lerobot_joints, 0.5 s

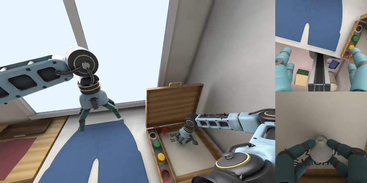R joints 21 93 -65 102 82 -47 -61, 309 -488 61, 0 0 -100, 26 97 0, 20, tips 19 -18 130, 19 18 130, -19 20 130, -19 -20 130. L joints 114 14 -88 90 -67 98 -12, 412 -14 440, 0 0 -100, 0 -100 0, 112, tips 19 66 131, 19 -66 131, -19 -66 131, -19 66 131. Torso joints 771. Base. Head -26 34. Camera 133 -41 730, 74 -36 -56, -43 -90 0
{"right_j1.pos": 21.2, "right_j2.pos": 92.6, "right_j3.pos": -64.5, "right_j4.pos": 102.4, "right_j5.pos": 81.5, "right_j6.pos": -47.3, "right_j7.pos": -61.2, "right_grip.pos": 18, "right_thumb_x.pos": 18.9, "right_thumb_y.pos": -18.1, "right_thumb_z.pos": 129.5, "right_index_x.pos": 18.6, "right_index_y.pos": 18.3, "right_index_z.pos": 129.9, "right_middle_x.pos": -18.6, "right_middle_y.pos": 20.2, "right_middle_z.pos": 130.3, "right_ring_x.pos": -18.6, "right_ring_y.pos": -20.0, "right_ring_z.pos": 130.3, "left_j1.pos": 113.8, "left_j2.pos": 14.0, "left_j3.pos": -88.1, "left_j4.pos": 89.6, "left_j5.pos": -66.8, "left_j6.pos": 97.5, "left_j7.pos": -12.4, "left_grip.pos": 100, "left_thumb_x.pos": 18.6, "left_thumb_y.pos": 66.1, "left_thumb_z.pos": 131.0, "left_index_x.pos": 18.6, "left_index_y.pos": -66.1, "left_index_z.pos": 131.0, "left_middle_x.pos": -18.6, "left_middle_y.pos": -66.1, "left_middle_z.pos": 131.0, "left_ring_x.pos": -18.6, "left_ring_y.pos": 66.1, "left_ring_z.pos": 131.0, "t1.pos": 771.4, "forward.pos": 0.0, "left.pos": 0.0, "turn_left.pos": 0.0, "pan.pos": -25.7, "tilt.pos": 34.2}

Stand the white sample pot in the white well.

{"right_j1.pos": 26.5, "right_j2.pos": 100.9, "right_j3.pos": -63.6, "right_j4.pos": 110.2, "right_j5.pos": 86.5, "right_j6.pos": -52.4, "right_j7.pos": -61.7, "right_grip.pos": 5, "right_thumb_x.pos": 18.6, "right_thumb_y.pos": -11.6, "right_thumb_z.pos": 127.2, "right_index_x.pos": 18.6, "right_index_y.pos": 7.4, "right_index_z.pos": 125.9, "right_middle_x.pos": -18.6, "right_middle_y.pos": 6.3, "right_middle_z.pos": 125.4, "right_ring_x.pos": -18.6, "right_ring_y.pos": -6.3, "right_ring_z.pos": 125.5, "left_j1.pos": 113.9, "left_j2.pos": 14.0, "left_j3.pos": -88.0, "left_j4.pos": 89.5, "left_j5.pos": -66.7, "left_j6.pos": 97.6, "left_j7.pos": -12.5, "left_grip.pos": 100, "left_thumb_x.pos": 18.6, "left_thumb_y.pos": 66.1, "left_thumb_z.pos": 131.0, "left_index_x.pos": 18.6, "left_index_y.pos": -66.1, "left_index_z.pos": 131.0, "left_middle_x.pos": -18.6, "left_middle_y.pos": -66.1, "left_middle_z.pos": 131.0, "left_ring_x.pos": -18.6, "left_ring_y.pos": 66.1, "left_ring_z.pos": 131.0, "t1.pos": 770.3, "forward.pos": 0.0, "left.pos": 0.0, "turn_left.pos": 0.0, "pan.pos": -25.7, "tilt.pos": 34.2}
